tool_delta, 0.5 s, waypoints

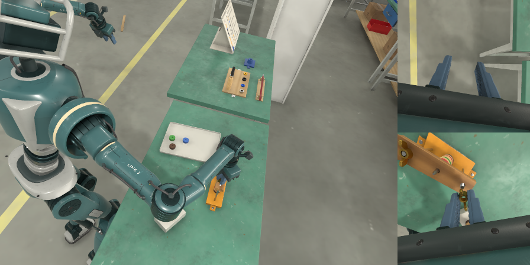R 206 857 577, 0 100 1, 52 0 -86, 14. L -376 737 1323, 20 87 44, 91 0 -42, 41. Base. Camera 1045, 10 72 69, 99 -14 0

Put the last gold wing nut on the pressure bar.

R506499521500500500486 L500500500500500500500 B500500500
